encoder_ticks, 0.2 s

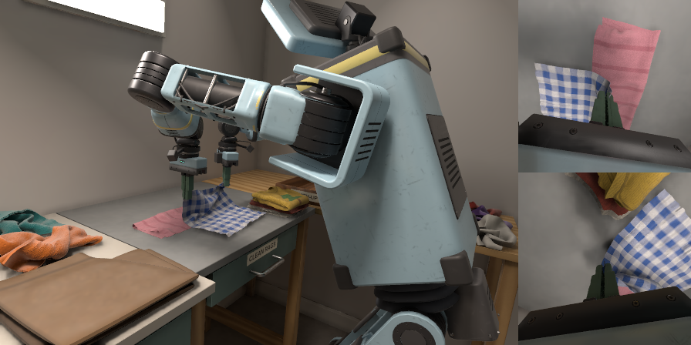R joints 109 24 -92 76 87 -85 -7, 580 -135 907, -1 1 -100, -86 51 1, 3. L joints 126 20 -117 87 104 -69 -25, 534 100 912, 0 0 -100, 100 5 0, 2. Torso joints 435. Base. Camera -200 792 1192, 55 -81 -19, -82 -57 7
3287,2321,998,2915,3043,1081,1965,3,3480,2273,718,3038,3230,1265,1761,2,435,0,0,2048

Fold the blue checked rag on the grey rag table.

3299,2334,1005,2947,3048,1067,1989,3,3491,2280,722,3064,3230,1261,1779,3,435,0,0,2048
